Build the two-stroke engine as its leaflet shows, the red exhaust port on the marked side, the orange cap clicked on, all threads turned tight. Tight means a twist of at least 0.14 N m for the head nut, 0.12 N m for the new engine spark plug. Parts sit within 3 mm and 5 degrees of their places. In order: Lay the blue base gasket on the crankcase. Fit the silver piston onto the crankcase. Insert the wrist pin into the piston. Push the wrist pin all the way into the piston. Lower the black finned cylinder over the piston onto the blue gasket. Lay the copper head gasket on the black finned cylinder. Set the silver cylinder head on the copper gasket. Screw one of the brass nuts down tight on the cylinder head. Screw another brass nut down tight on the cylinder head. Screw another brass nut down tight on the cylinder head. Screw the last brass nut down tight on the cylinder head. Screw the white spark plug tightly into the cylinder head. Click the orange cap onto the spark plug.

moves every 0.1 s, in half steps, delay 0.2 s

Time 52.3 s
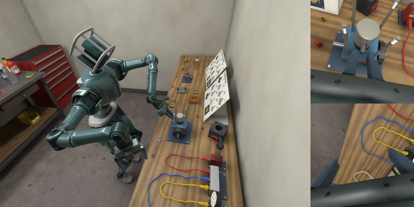C539 R463677355512599497594490534110e384638365 L517714464569570481473500404020e485630535

hold
hold
L500500500500500500494
hold
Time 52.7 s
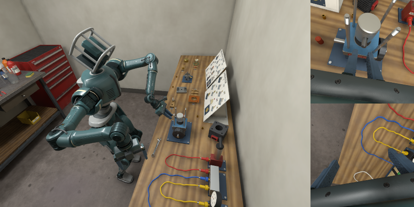C539 R463677355512599497594490534110e384638365 L515714464569570481473500404020e485630535

L500500500500500500494
L500500500500500500495
L500500500500500500496
L500500500500500500497
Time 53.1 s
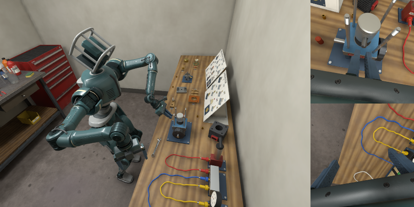C539 R463677355512599497594490534110e384638365 L515714464569570481473500404009e485630535

hold
L500500500500500500497
hold
L504500499
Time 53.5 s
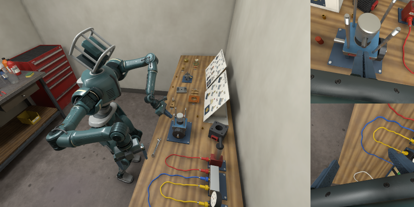C539 R463677355512599497594490534110e384638365 L515714464569570481473500404000e485630535

L506500498
L510500497
L514500496
L517500495
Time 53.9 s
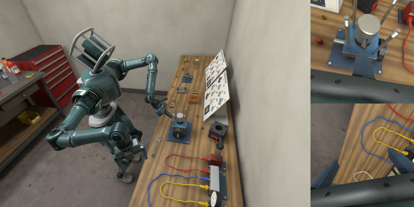C539 R463677355512599497594490534110e384638365 L516714464569570481473500404000e485630535

L517500495
L515500496
L515500496
L514500496
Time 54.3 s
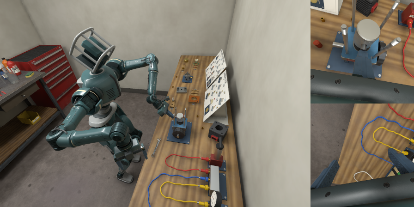C539 R463677355512599497594490534110e384638365 L520714463569570481473500404000e485631535

L512500497
hold
L502500499
hold
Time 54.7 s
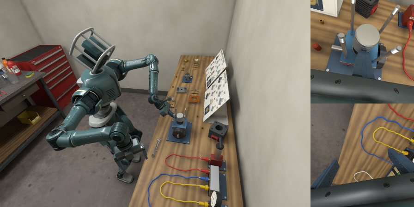C539 R463677355512599497594490534110e384638365 L522714462569570481473500404000e485632535

hold
L492496502
L483492505
L471486508
L465476509e492472502
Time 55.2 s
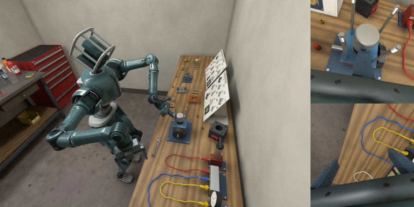C539 R463677355512599497594490534110e384638365 L521713463569570481473500404000e485632535

L469454508
L478430504
L488410503
L496404501
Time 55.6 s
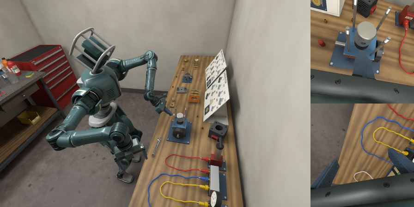C539 R463677355512599497594490534110e384638365 L514703464569570481473500404000e483623537

L500422500
L502450499
L502476499
hold
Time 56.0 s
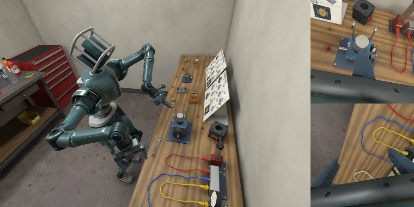C539 R463677355512599497594490534110e384638365 L514687465569570481473500404000e480614542

hold
L500500500
B501500500
B507499496
B519496489
L503502497 B532493481
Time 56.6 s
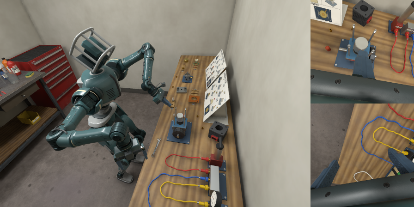C539 R463677355512599497594490534110e384638364 L514686465569570481473500404000e481613542

B544491474
B553489468
B558487465
B561486464
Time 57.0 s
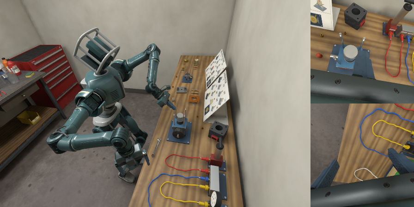C539 R468677343512599496595490528110e390638356 L525686449567570476467500406000e500613526

B560486464
B555487466
B548489470
B541492475
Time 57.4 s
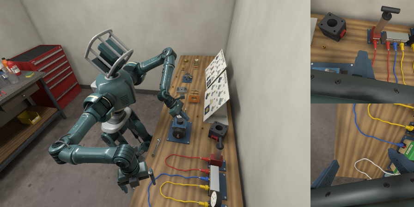C539 R474677321511599495598490517110e398638344 L543686421564570469457500410000e525613500

B529494483
B516497490
hold
hold
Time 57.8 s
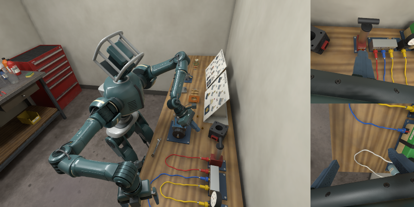C539 R476678309511599495599490511110e401638337 L551686404562570465451500413000e536613487

hold
hold
hold
hold
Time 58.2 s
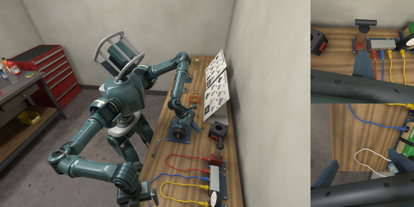C539 R475677308511599494599490510110e401638337 L551686403562570465450500413000e537613486

hold
L506504506495492507500
L514508513488482516540
L527512524480466525540
